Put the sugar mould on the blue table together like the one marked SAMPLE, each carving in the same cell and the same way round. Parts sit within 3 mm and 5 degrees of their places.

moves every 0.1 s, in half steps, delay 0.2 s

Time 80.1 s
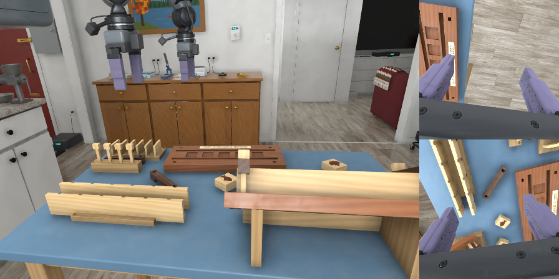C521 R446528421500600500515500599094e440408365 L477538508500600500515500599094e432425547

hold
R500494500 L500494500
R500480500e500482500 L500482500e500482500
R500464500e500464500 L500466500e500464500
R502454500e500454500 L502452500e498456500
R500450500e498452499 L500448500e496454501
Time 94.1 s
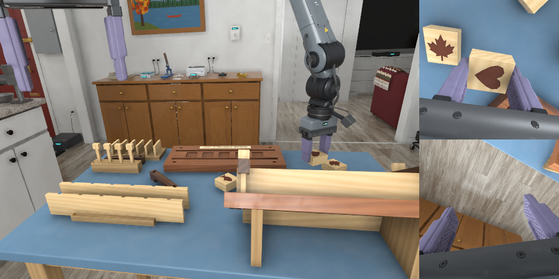C521 R459512329500600500589500546094e410391301 L572591430500600501409500458053e548451445

L420500560498434500500
L421500562498434500500
L422500559500434500500
L433500552500442500500
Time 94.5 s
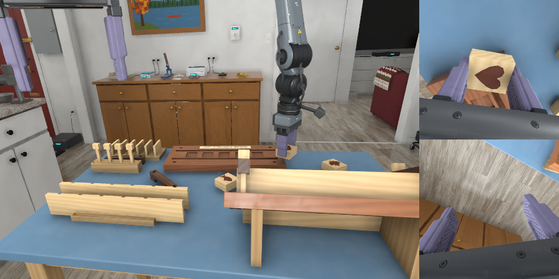C521 R459512329500600500589500546094e410391301 L555591443500600500442500419053e547446450

L445502543500454500500
L460508529500468500500
L477512516500482500500
L490508509500492500500
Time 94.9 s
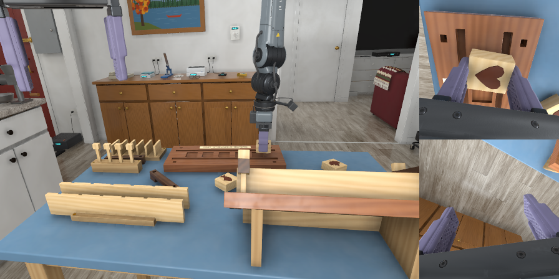C521 R459512329500600500589500546094e410391301 L539591454500600500482500402053e546445452

hold
hold
hold
L501502498
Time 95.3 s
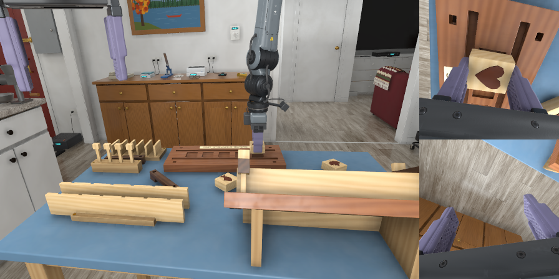C521 R459512329500600500589500546094e410391301 L536593456500600500491500400053e545448452

L503506497500500502500
L501508498
L500506498
L500506500
L500510500
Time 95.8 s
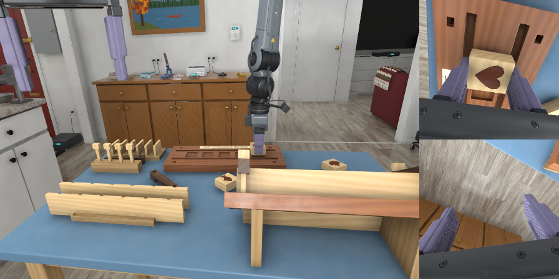C521 R459512329500600500589500546094e410391301 L536594456499600500491500400053e545449452

L500512500
L500510500
hold
hold
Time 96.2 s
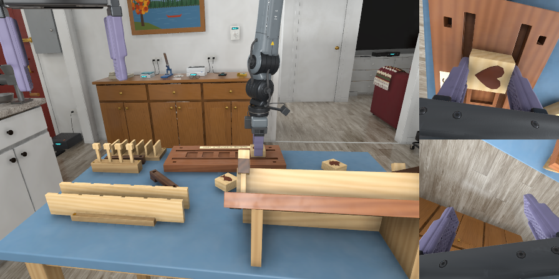C521 R459512329500600500589500546094e410391301 L536596456499600500491500400053e545451452

L500500500500500500513
hold
hold
hold
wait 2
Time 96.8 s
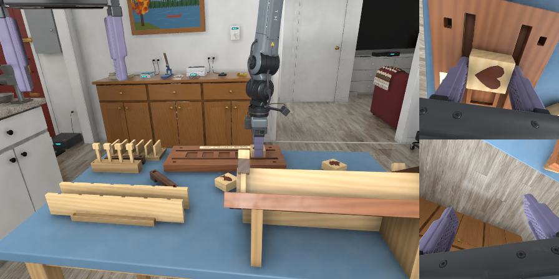C521 R459512329500600500589500546094e410391301 L536596456499600500491500400064e545451451

L500486500
L502470500500500500508
L517450494500496500500
L535442485500490500500
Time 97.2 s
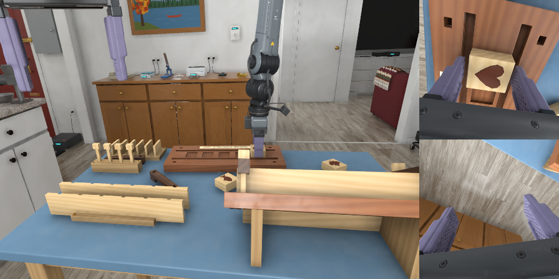C521 R459512329500600500589500546094e410391301 L536595456499600500491500400066e545450452

L571468471500482500500
L600504456500474500500
L615518448500470500500
L617518449500470500500
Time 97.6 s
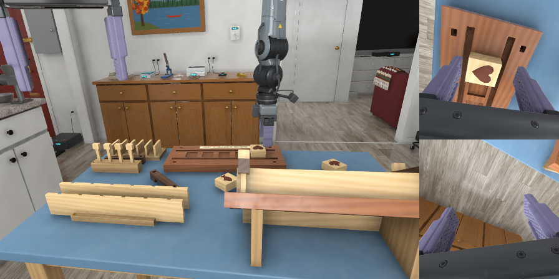C521 R459512329500600500589500546094e410391301 L545585453500600500499500400074e546440454

L619518451500470500500
L615518450500472500500e507552457
L606518454500474500500
L592516458500476498500
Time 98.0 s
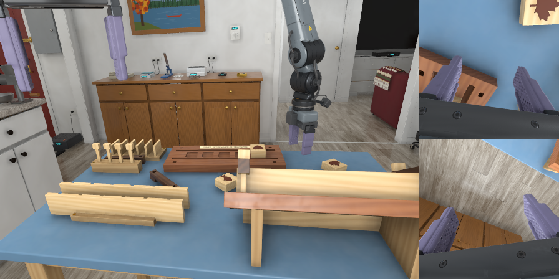C521 R459512329500600500589500546094e410391301 L571590442499600500522500402074e547448449

L560518476501484498500
L534516487501492498500
L517510494
hold
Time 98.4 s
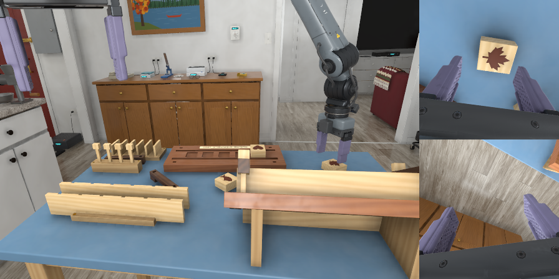C521 R459512329500600500589500546094e411391301 L591593434499600500538500407074e548460438

hold
L498500500500500500500
L500504500
L500516498
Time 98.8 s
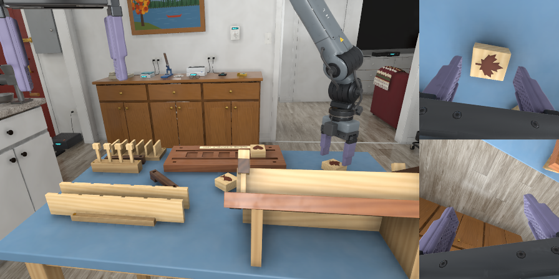C521 R459512329500600500589500547094e410391301 L593595433500600500539500408074e547462437

L497528497
L498534499
L500532500502500500460
L500520500502500500460
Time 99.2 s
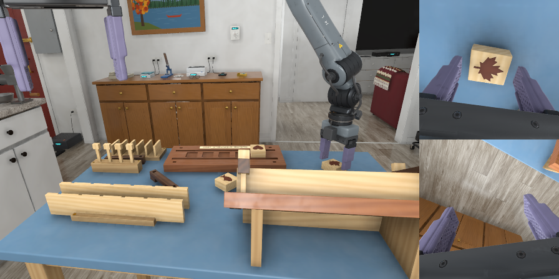C521 R459512329500600500589500546094e410391301 L593599433500600500539500408074e546466435

L500508500500500500460
L503500503500500500460
L500500500500500500460
L500500498500500500490
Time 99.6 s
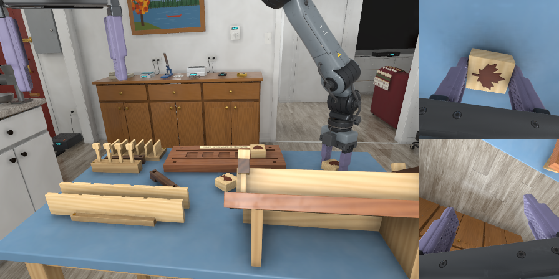C521 R459512329500600500589500546094e410391301 L593602433500600500539500408054e545472432

L500500498500500500490
L500500500500500500490
hold
hold
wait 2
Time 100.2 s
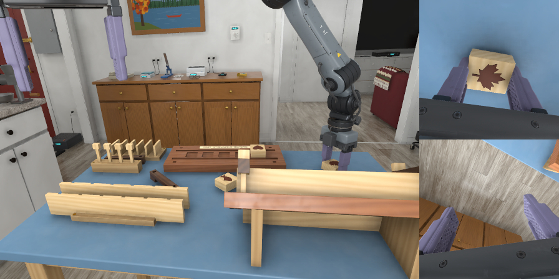C521 R459512329500600500589500546094e410391301 L593602433500600500539500408053e545472432

hold
L498482500
L492466502
L469452516500506500500
L432448526500514500500
L404454535500520500500
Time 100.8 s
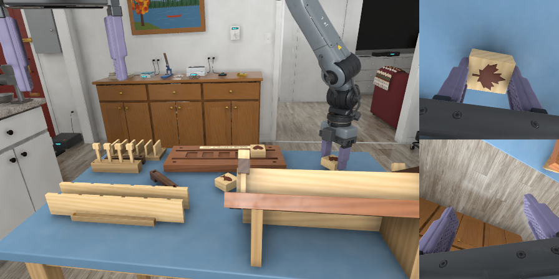C521 R459512329500600500589500546094e410391301 L591598434500600500539500408053e546467435

L388464539499524502500
L381468543499524502500
L381468543499522502500
L381476543499524502500
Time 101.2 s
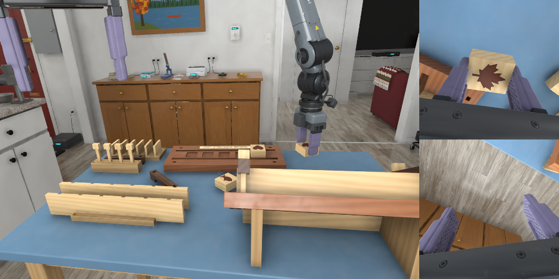C521 R459512329500600500589500547094e410391301 L569588441500600500524500403053e547448448

L381484543498524500500
L379492544500524500500
L381500543500524500500
L398518537500520500500
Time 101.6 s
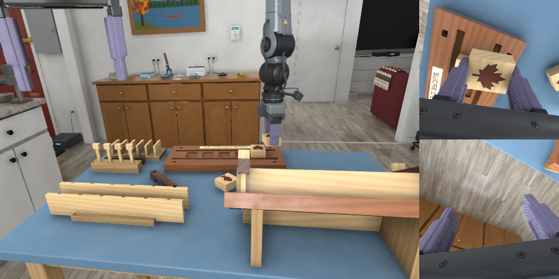C521 R459512329500600500589500546094e410391301 L543583450500600500506500400053e546438454

L421536531500516500500
L455542516
L487538505
L502522500500500502500
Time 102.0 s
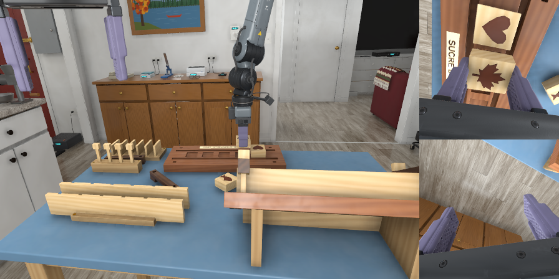C521 R459512329500600500589500546094e410391301 L522588457500600500492500400053e545444454

hold
hold
hold
L500502500
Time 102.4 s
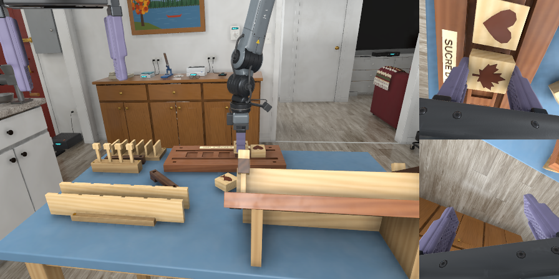C521 R459512329500600500589500546094e410391301 L522592457500600500491500400053e545450453

L500508500
L500510500
L500510500
L498512500
L498512500
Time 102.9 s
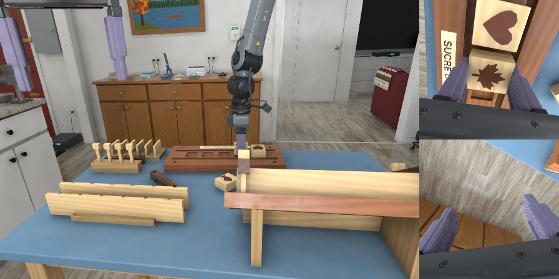C521 R459512329500600500589500546094e410391301 L522594457500600500491500400053e545451452

L500510500
hold
hold
L500502500500500500513
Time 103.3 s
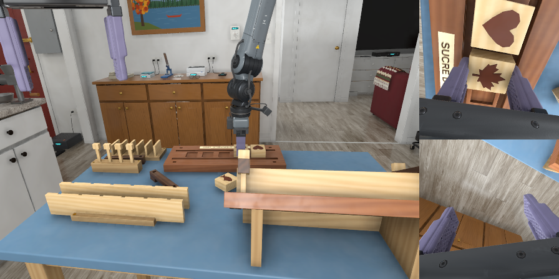C521 R459512329500600500589500546094e410391301 L522596457499600500491500400053e544454452

hold
hold
hold
hold
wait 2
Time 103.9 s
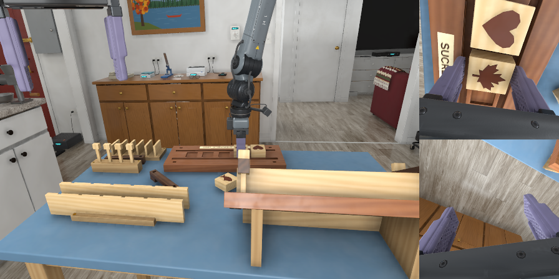C521 R459512329500600500589500546094e410391301 L522597457500600500491500400066e544454452

hold
L500488500
L500472500500500500508
L502450500
L509436494500494500500
L536454462498472500500
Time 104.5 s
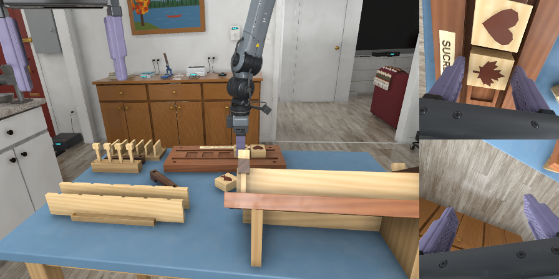C521 R459512329500600500589500546094e410391301 L522594457500600500491500400066e545451452

L566482427498450500500
L579502407500438500500
L585512406500434500500
L585516404500432500500
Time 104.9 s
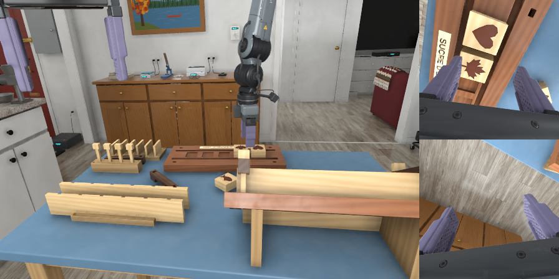C521 R459512329500600500589500546094e410391301 L529584449500600499512499401074e546440454

L585516404500432500500
L585516404500432500500
L585514406502432500500e510542458
L585514406502434500500e510544450
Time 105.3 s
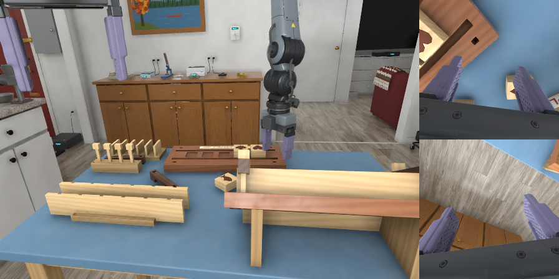C521 R459512329500600500589500546094e411391301 L549587429500600499559499419074e547445450

L582514409500436500500e508546444
L567516425500444500500
L554514438500458500500
L534516462500474500500
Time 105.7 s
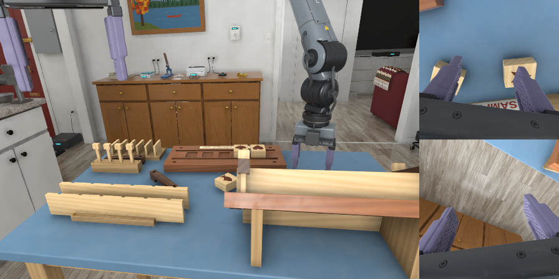C521 R459512329500600500589500546094e410391301 L568590408500600500591500459074e549454439

L518518481500486498500
L507512494
L501504498500498500500
hold
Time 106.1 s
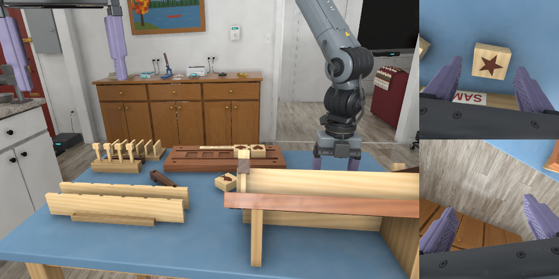C521 R459512329500600500589500547094e410391301 L576594399500600499598500481074e549462431

hold
L500514500
L500528498
L497536497500502500500
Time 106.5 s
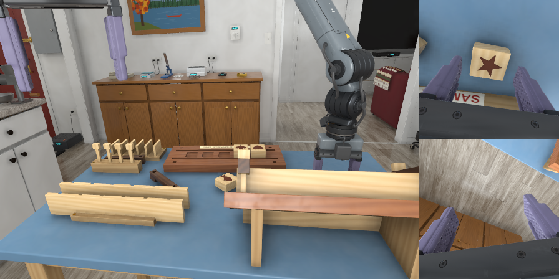C521 R459512329500600500589500547094e410391301 L577594399500600499598500482074e549462431

L500532500500502500460
L500520502500500500460
L500508500500500498460
hold
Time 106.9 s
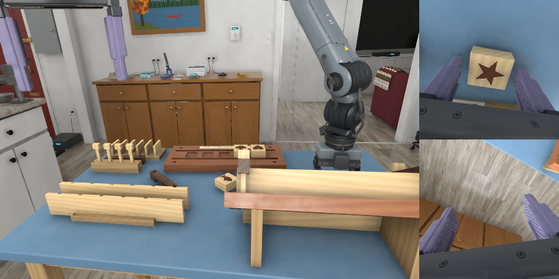C521 R459512329500600500589500546094e410391301 L577601399500600499598500481074e547468427

hold
L500500500500500500460
L500500500500500500460
L500500500500500500490
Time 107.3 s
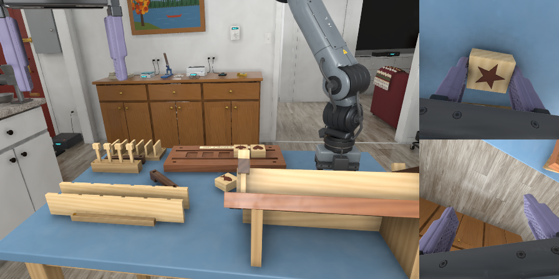C521 R459512329500600500589500546094e410391301 L577602399500600499598499481054e547469427

L500500500500500500490
L500500500500500500490
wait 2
L500482500
L493466506500504500500
L471458532500520500500
L438460557500538502500
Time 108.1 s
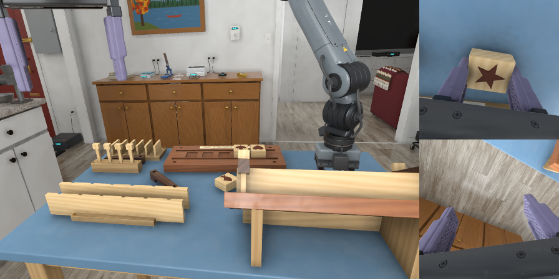C521 R459512329500600500589500546094e410391301 L576600399501600499598499480053e548468428

L419466577500550502500
L409472581500556500500
L406476584500558500500
L406476584500558502500
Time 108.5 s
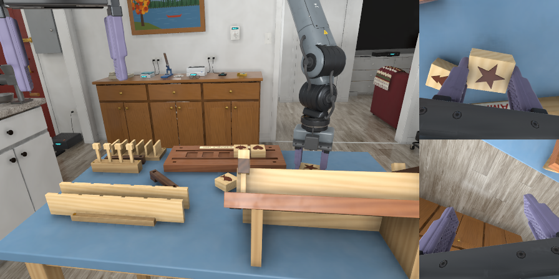C521 R459512329500600500589500547094e410391301 L562592412500600500587500451053e549455440

L406474584500558502500
L406476586498558500500
L406480586498558500500
L406486586500558500500
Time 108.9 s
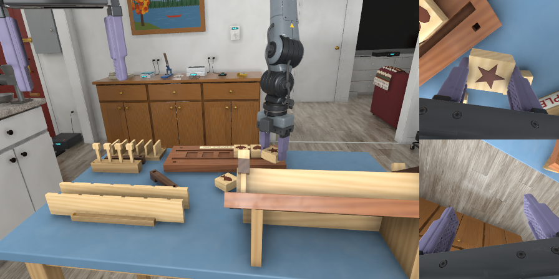C521 R459512329500600500589500546094e410391301 L540586430500600500558500418053e547445450

L406492584500558500500
L408500584500558500500
L418516575500552500500
L433532561500542500500
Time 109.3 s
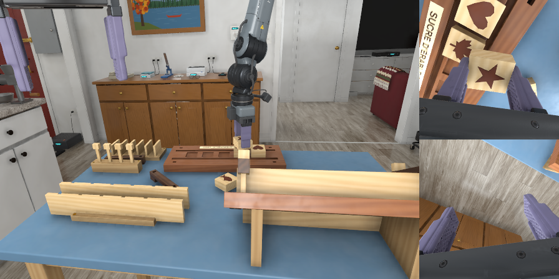C521 R459512329500600500589500546094e410391301 L519583448500600500517500401053e546441454

L461538533500524500500e493558489
L488536511
L501524498
hold
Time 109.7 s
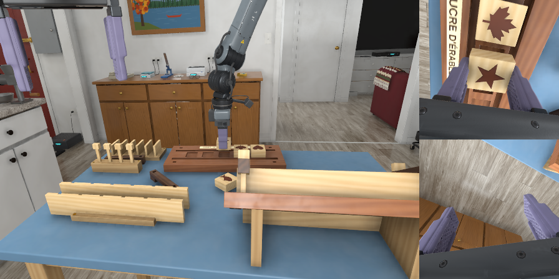C521 R459512329500600500589500546094e410391301 L507590459500600499491499400053e544452453

hold
L502498500
hold
hold
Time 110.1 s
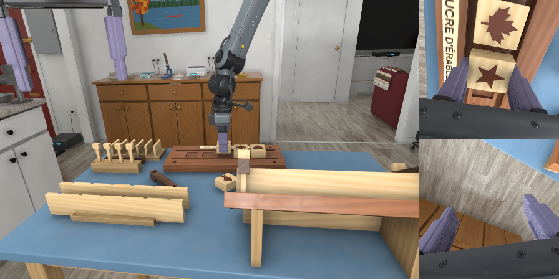C521 R459512329500600500589500546094e410391301 L507592459500600500491500400053e544456452

L500502500
L500508500
L500510500
L498510499
L498510500
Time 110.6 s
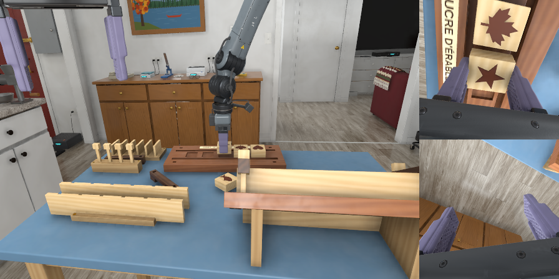C521 R459512329500600500589500547094e410391301 L508593459500600500491500400053e544456452

L500512500
L500510500
L500508500
hold
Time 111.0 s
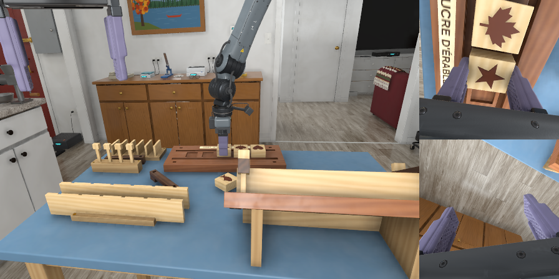C521 R459512329500600500589500546094e410391301 L507596458500600500491500400053e543458451

hold
L500500500500500500500
hold
hold
hold
L500500500500500500513
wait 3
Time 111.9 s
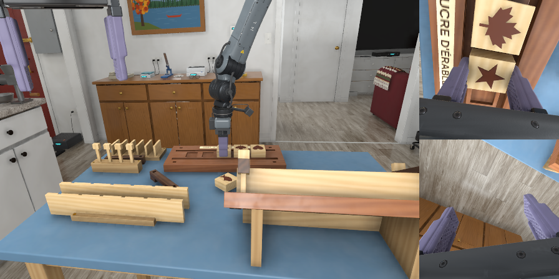C521 R459512329500600500589500546094e410391301 L507596458500600500491500400053e543459451

hold
hold
L500482500
L501462498500500500508
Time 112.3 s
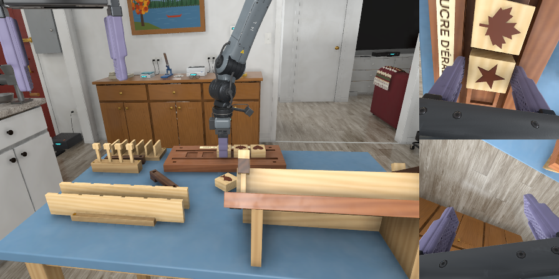C521 R459512329500600500589500546094e410391301 L507596458500600500491500400066e543459451

L514444484500492500500
L525438462500482500500
L546466430500466500500
L560502406500454500500
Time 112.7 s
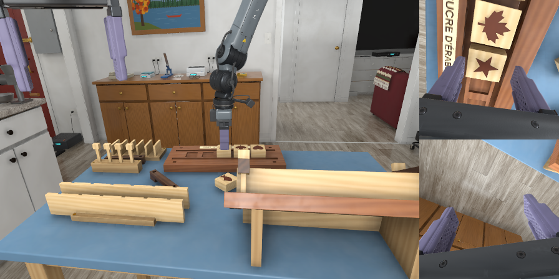C521 R459512329500600500589500547094e410391301 L509587456500600500496500400067e544451453

L569518391500448500500
L570520393500448500500
L570520393500448500500
L570520393500448500500
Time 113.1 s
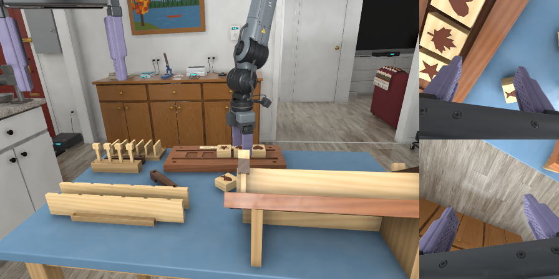C521 R459512329500600500589500546094e410391301 L523586436500600499530499405074e546445452

L567518398500450500500
L561518408500454500500
L543522433502468500500
L524524463500482500500
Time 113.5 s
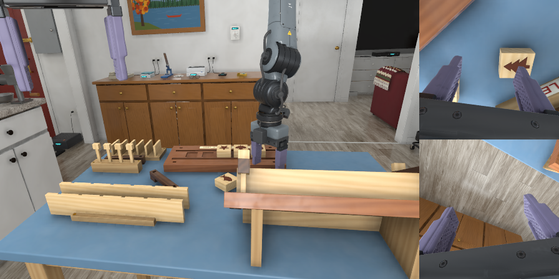C521 R459512329500600500589500546094e410391301 L539591413500600499564499423074e548451446

L509514485500492500500
L503504497
hold
hold
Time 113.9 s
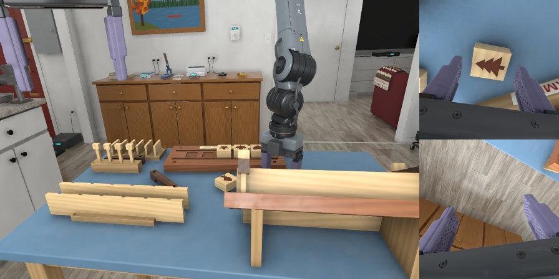C521 R459512329500600500589500547094e410391301 L543594406500600500573500432074e548457441

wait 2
L500514500e501508487
L500530500499500502500
L499534496
L499532502500500500460
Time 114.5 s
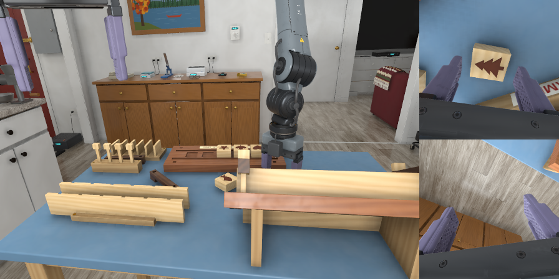C521 R459512329500600500589500546094e410391301 L544596406500600500573500432074e548458439

L500520500500500500460
L500508500500500500460
hold
L498500500500500500460
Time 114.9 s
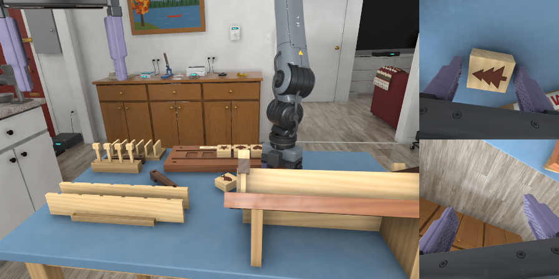C521 R459512329500600500589500546094e410391301 L543602406499600499573500432074e547463437

L498500500500500500490
L500500500500500500490
L500500500500500500490
hold
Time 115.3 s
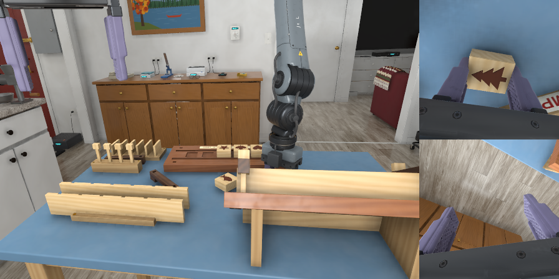C521 R459512329500600500589500546094e410391301 L543602406499600499573500432053e547463437

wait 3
L499486502500498500500
L494470508500492500500
L481466523500474500500
L465468540500454500500
L455474551500442500500
